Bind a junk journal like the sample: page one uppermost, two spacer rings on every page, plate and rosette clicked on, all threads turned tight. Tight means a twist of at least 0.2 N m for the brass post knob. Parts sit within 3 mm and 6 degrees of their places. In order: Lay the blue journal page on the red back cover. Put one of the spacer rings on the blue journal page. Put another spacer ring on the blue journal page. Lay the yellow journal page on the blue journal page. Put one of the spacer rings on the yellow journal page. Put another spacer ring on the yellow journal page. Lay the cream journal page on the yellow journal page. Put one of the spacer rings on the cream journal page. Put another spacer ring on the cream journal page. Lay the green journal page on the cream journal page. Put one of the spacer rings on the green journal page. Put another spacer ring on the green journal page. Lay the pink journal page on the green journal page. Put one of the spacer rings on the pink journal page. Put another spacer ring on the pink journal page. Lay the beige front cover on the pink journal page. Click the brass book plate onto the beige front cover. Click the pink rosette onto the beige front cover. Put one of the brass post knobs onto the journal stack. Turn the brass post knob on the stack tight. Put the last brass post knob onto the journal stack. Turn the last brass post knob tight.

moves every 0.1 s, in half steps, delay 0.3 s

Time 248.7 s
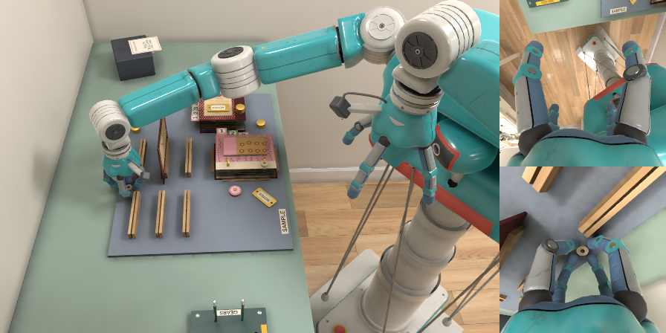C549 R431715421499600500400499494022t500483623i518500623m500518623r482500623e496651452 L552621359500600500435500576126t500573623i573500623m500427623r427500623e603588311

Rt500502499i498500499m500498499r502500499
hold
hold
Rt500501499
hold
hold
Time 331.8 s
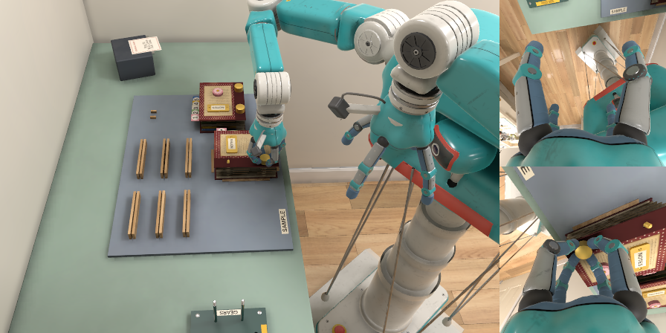C549 R516703436500600500458500591019t500484623i518500624m500516623r486500622e516645508 L552621359500600500435500576126t500573623i573500623m500427623r427500623e603587311

R502498501501478498500t500498500i502500500m500502500r498500500
R502498501501468498500t500497500i503500500m500503500r497500500
R502498501500452500500t500496500i503500500m500504500r496500500
R500498500500426500500t500495499i504500499m500506499r494500500
R500496500500402500500i502500499m500504499
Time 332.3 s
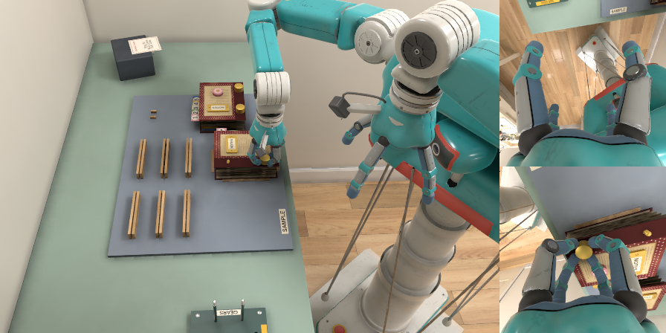C549 R516703436500600500444500583023t500481624i521500624m500518624r484500623e515644508 L552621359500600500435500576126t500573623i573500623m500427623r427500623e603587311

R500496500500390500500t500499500
R500498500500388500500m500501500r498500501
R500498500500388500500i499500500
R500498500500388500500
R500498500500386500500
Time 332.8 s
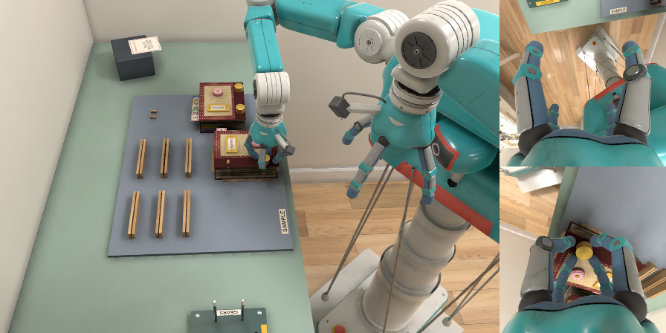C549 R516703436500600500401500517033t500477623i524500623m500523623r478500623e514641508 L552621359500600500435500576126t500573623i573500623m500427623r427500623e603587311

R498496499500388500500
R500496500500388500500
R500498500500388500500
R500498500500386500500
R500498500500386500500
